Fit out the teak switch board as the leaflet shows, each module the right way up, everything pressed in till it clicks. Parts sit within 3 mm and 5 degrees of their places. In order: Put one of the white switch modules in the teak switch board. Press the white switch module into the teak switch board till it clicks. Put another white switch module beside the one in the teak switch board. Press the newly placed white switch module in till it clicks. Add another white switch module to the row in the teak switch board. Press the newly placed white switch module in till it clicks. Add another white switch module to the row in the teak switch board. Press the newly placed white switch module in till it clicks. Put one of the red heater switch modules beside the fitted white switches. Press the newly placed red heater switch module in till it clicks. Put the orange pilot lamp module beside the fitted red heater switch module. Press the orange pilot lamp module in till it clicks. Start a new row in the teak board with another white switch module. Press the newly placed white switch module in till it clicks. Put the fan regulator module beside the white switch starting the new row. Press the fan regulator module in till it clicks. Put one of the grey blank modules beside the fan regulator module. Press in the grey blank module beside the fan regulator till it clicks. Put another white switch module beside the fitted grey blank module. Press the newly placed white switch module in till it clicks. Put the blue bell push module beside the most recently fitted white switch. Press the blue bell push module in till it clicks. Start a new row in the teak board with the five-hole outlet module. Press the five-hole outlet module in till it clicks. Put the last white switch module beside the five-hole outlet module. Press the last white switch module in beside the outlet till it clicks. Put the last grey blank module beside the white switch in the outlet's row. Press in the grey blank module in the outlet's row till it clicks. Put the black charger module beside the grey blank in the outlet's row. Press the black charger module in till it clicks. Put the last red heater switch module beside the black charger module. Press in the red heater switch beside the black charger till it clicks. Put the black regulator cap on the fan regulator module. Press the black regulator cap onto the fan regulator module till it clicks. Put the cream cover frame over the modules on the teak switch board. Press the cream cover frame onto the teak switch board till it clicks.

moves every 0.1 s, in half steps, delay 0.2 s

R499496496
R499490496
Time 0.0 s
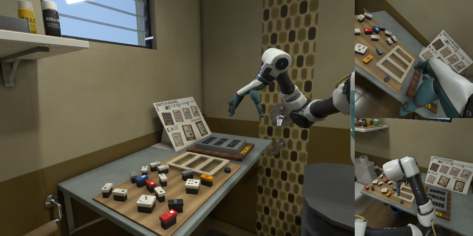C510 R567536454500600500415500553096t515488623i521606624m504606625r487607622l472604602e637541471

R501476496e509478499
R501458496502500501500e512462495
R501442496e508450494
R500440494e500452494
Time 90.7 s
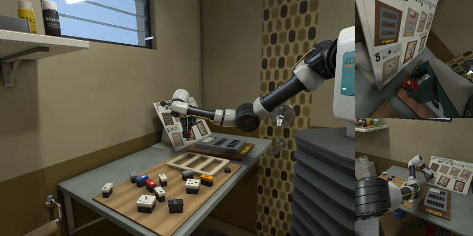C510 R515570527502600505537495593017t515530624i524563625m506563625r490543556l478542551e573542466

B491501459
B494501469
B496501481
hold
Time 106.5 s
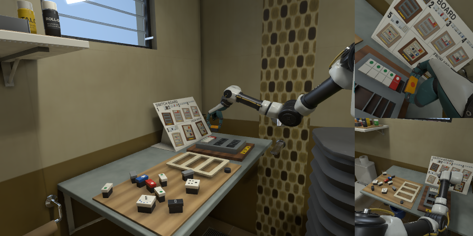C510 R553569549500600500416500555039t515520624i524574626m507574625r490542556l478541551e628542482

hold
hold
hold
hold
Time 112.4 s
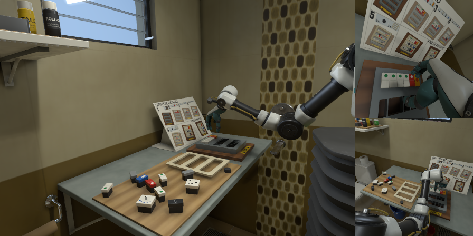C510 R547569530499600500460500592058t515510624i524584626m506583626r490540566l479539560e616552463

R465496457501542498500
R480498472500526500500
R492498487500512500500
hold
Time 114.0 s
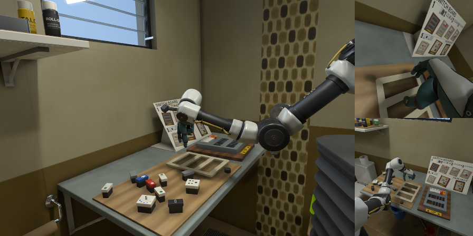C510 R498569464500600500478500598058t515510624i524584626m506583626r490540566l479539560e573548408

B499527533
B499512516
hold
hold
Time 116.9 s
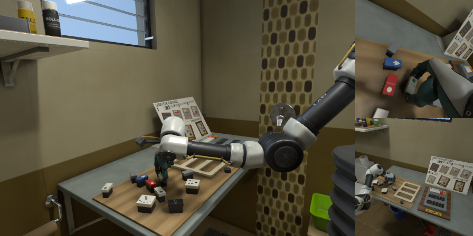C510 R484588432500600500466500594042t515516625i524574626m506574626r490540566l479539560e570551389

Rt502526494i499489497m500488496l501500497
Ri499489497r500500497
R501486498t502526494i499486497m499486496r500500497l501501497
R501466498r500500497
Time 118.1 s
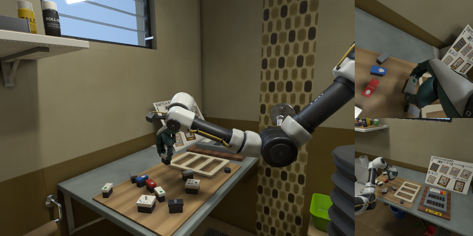C510 R488570442500600500447500585039t515518624i524573625m506573626r490541557l479540552e571551398

R544494592500440500500
R544494590500442500500
R539494580499450502500
R531494560499460502500
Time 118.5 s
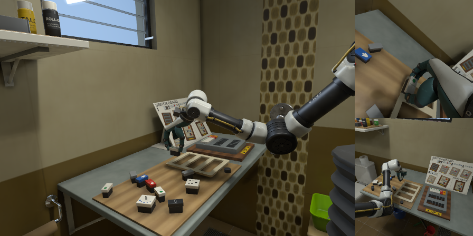C510 R498570464501600500415501552039t515518624i524573625m506572626r490542556l478542551e590549429

R519496538499474502500
R510496516
R503498503500498500500
hold
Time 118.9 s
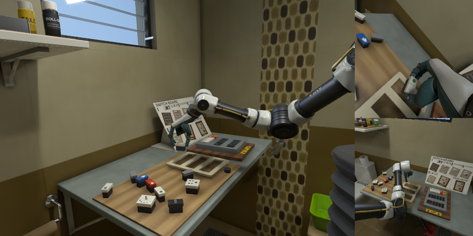C510 R502570473500600500406500534039t515518624i524572625m506572626r490542556l478542551e597543439

hold
B500500499
B497495491
R503494497 B493487476
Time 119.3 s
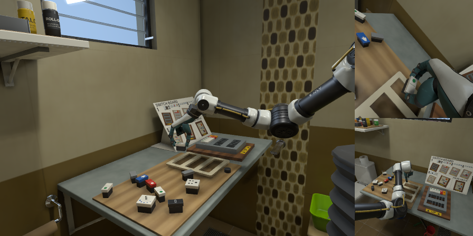C510 R502570473500600500406500534039t515518624i524572625m506572626r490542556l478542551e598542440

B488479460
B484473450
B482471446
B483472446
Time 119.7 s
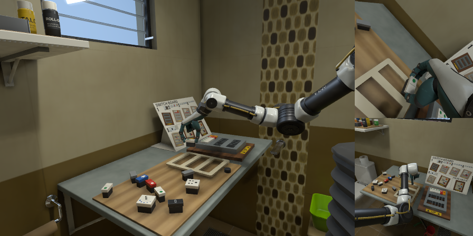C510 R521570493501600500410500543039t515518624i524572625m506572626r490542556l478542551e614542450

B486477455
B491484469
B496493486
hold
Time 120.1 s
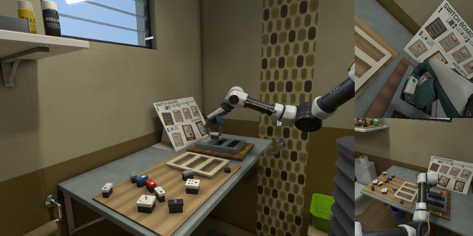C510 R549570514500600500416500554039t515518624i524572625m506572626r490542556l478542551e632542459

hold
hold
hold
hold
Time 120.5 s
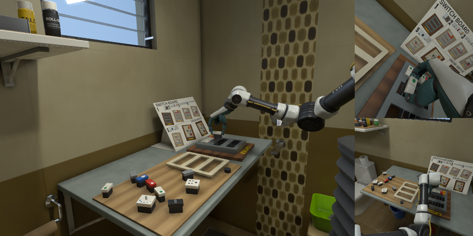C510 R550569514500600500417500555039t515518624i524572625m506572626r490542556l478542551e636542460

hold
hold
R499496496
hold
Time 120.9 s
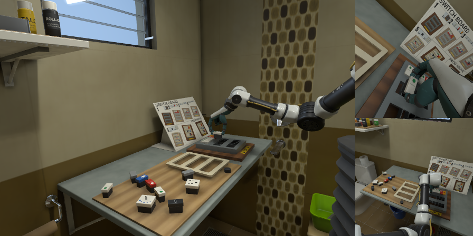C510 R551570515500600500417500555039t515518624i524572625m506572626r490542556l478542551e636542460

hold
R499516497500498500500
R495534496
R495542496
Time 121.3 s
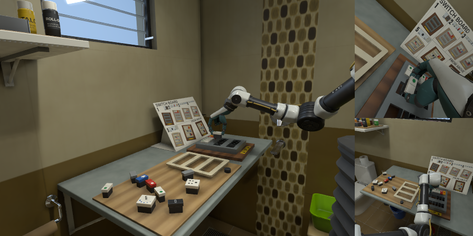C510 R550570515500600500417500555039t515518624i524572625m506572626r490542556l478542551e636542460

R497530497
R501514498
hold
hold
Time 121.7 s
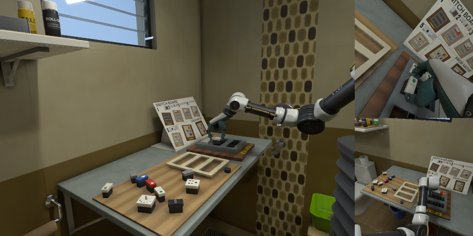C510 R549578515501600500416501554039t515518624i524572625m506572626r490542556l478542551e635545457

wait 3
R501496496
R501498496
R501504496
R501510496
R501514496
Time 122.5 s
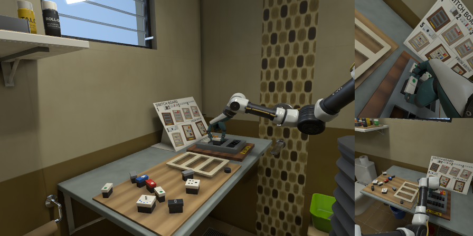C510 R550578515500600500416500554039t515518624i524572625m506572626r490542556l478542551e635545457

R501516498
R501512498
hold
hold
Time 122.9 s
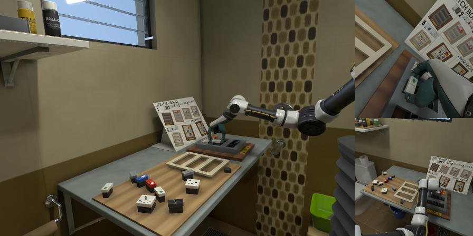C510 R550581515500600500416500554039t515518624i524572625m506572626r490542556l478542551e635546456

R501500496t501513498i500494499m500493498
R501496496t500499500i500499500m500499500
Rt500498500i500502500m500502500
R501494496t500497500i500504500m500504500
R501478496t500492500i500511500m500511500r500499502l500499501
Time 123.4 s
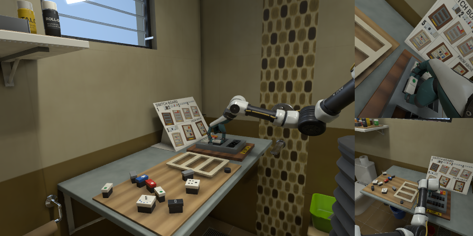C510 R550581515500600500416500555041t515517625i524573625m506573626r490542556l478542551e635546456

R506462496i500509500r500497503l501497503
R528464490t500496500m500506500r500499506l501498505
R550480482t500501500i500501500m500501500r500500504
R550496481r500499503
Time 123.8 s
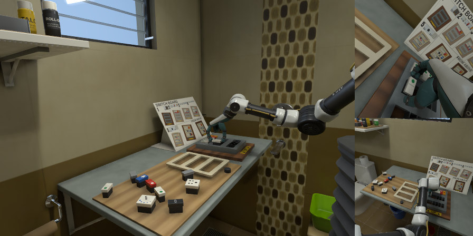C510 R550577515500600500416500554059t515509625i524583626m506583626r490540559l479539553e638544458

R535502484t500501500r500500502l500500502
R516510490r500500502
R504516495r500500502l500500502
R499522497r500500502
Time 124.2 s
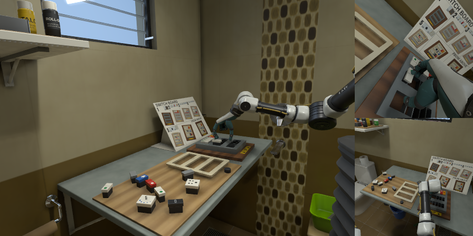C510 R558576512500600500416500554058t515510625i524583626m506584626r490540563l479539557e649542461

R501530498l500500502
R503528499
R505534497r500500501
R505538497
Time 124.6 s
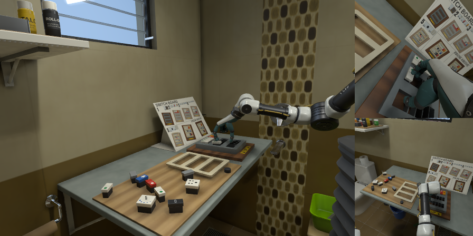C510 R558579512499600501416498554058t515510625i524583625m506584626r490540565l478539559e649543460

R503540497
R503532499
R503532497
hold
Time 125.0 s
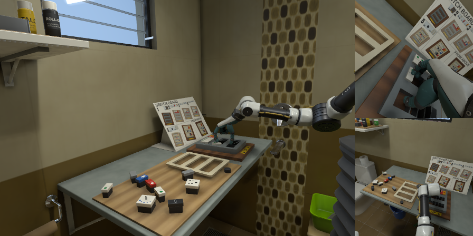C510 R558581512497600502416496554057t515510625i523582625m506584626r490540566l478539560e650544459

R503530497494500492500
Ri501503502
hold
hold
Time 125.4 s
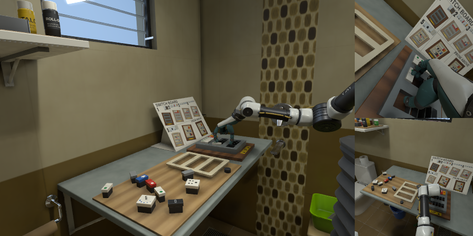C510 R558581512496600502416495554057t515510625i523581625m506584626r490540566l478539560e650544459

R506508496i501505501
R504482495
R490448491497504491500i501504500
R472420483499506496500i501501500
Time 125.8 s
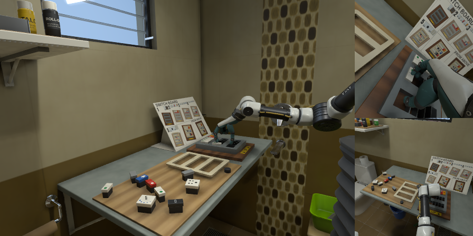C510 R559580512498600500416498554059t515510625i524584626m506584626r490540566l478539560e650543460

R445436463501514498500i500498500
R422468449501520498500i499498500
R419492446501520498500i499498499
R436498458501516498500
